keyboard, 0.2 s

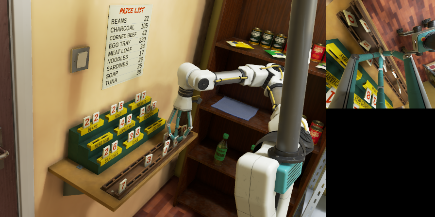R 168 654 1111, 0 100 0, -1 0 -100, 6, tips 0 -6 200, 11 7 200, -7 4 200. Base. Camera 711, 7 43 90, 99 -17 0

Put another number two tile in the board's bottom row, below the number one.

> a20 r26 w9 x6 thumb 0 3 -2 index -7 -5 -3 middle 8 -5 -3
